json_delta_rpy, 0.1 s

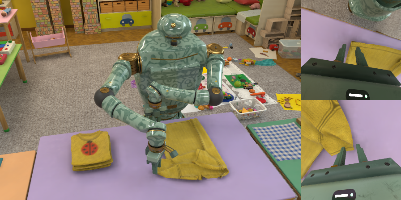R 622 -214 775, -1 1 -100, 82 -58 -1, 32. L 317 -146 774, 0 -1 -100, -1 100 -1, 30. Base. Camera 1423 -425 1683, -81 19 -55, 23 97 -1

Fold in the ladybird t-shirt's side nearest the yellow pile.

{"right": {"position": {"x": 0.4, "y": -0.5, "z": -3.5}, "rotation": {"roll": 0.0, "pitch": -0.5, "yaw": -0.7}}, "left": {"position": {"x": -1.3, "y": 0.4, "z": -2.3}}}
